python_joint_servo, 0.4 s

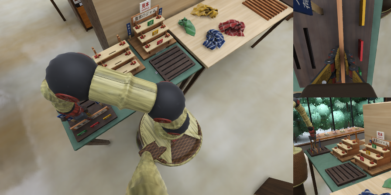R joints -47 19 39 91 0 30 137, 397 392 53, 0 0 -100, -100 0 0, 9. Torso joints 248. Base. Camera 22 165 910, 30 -21 -93, -57 -82 1
arm.servo_j([-0.820, 0.336, 0.689, 1.587, -0.008, 0.525, 2.398])
arm.gripper.move(0.009)
torso.move(0.248)
base.move(0.000, 0.000, 0.000)

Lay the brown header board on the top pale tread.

arm.servo_j([-0.821, 0.328, 0.686, 1.590, -0.007, 0.532, 2.398])
arm.gripper.move(0.000)
